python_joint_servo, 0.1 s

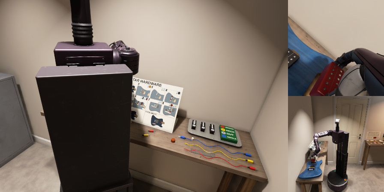R joints 92 12 -131 87 58 -70 133, 545 -71 132, 0 0 -100, 77 -64 0, 66, tips 12 0 105, 20 79 106, 5 79 105, -9 36 47, -18 35 42. Torso joints 838. Base. Camera -558 17 657, 83 -35 -44, -36 -93 7
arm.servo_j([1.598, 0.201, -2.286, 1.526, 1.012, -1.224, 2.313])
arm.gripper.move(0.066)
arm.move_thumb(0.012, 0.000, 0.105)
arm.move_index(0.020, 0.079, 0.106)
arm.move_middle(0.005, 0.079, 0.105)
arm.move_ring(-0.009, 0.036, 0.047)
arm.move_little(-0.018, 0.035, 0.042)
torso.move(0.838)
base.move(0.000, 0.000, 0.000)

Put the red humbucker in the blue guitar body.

arm.servo_j([1.557, 0.187, -2.294, 1.488, 0.994, -1.221, 2.323])
arm.gripper.move(0.051)
arm.move_thumb(0.014, 0.019, 0.105)
arm.move_index(0.019, 0.070, 0.107)
arm.move_middle(0.005, 0.067, 0.105)
